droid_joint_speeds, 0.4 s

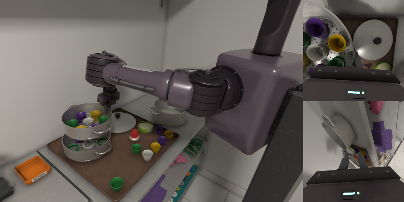R joints -49 33 36 125 -55 6 154, 359 -280 150, 62 58 -53, -71 12 -70, 28. L joints 94 40 -108 72 -67 -3 -40, 633 286 171, 25 6 -97, 28 -96 1, 5. Torso joints 845. Base. Camera -195 572 676, 73 -51 -45, -55 -83 6

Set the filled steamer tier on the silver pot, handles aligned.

[0.00, 0.00, 0.00, -0.01, 0.00, 0.00, -0.01, 0.75, 0.03, -0.08, 0.02, 0.25, 0.04, 0.02, -0.35, 1.00, 0.003, 0.000, 0.000, 0.000]
